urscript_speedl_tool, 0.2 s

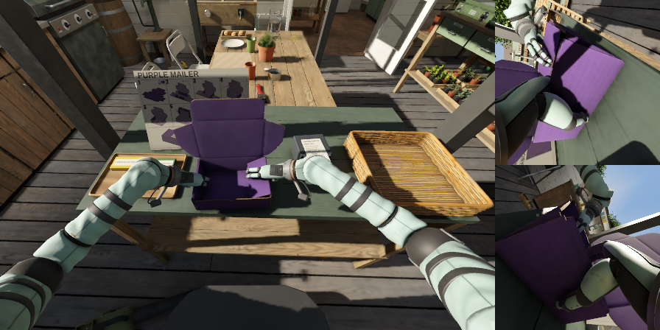R 40 532 375, -34 85 39, -93 -36 -2, 64, tips 12 0 104, 18 80 105, 3 75 105. L -169 561 364, 2 91 40, -99 7 -9, 4, tips 12 -31 104, 17 -47 104, 3 -48 104. Base. Head 0 45. Camera 578, 0 78 63, 100 0 0

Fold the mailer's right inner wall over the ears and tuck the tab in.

speedl(in_tool([0.003, -0.011, 0.005, 0.28, 0.00, -0.10]), a=5) # right
rq_move(83) # right
set_thumb([0.003, 0.041, 0.004]) # right
set_index([-0.001, -0.020, 0.003]) # right
set_middle([0.000, 0.008, 0.000]) # right
speedl(in_tool([0.000, 0.000, 0.000, 0.00, 0.00, 0.00]), a=5) # left
rq_move(255) # left
set_thumb([0.000, 0.000, 0.000]) # left
set_index([0.000, 0.000, 0.000]) # left
set_middle([0.000, 0.000, 0.000]) # left
set_base([0.000, 0.000, 0.00])
set_head([0.00, 0.00])
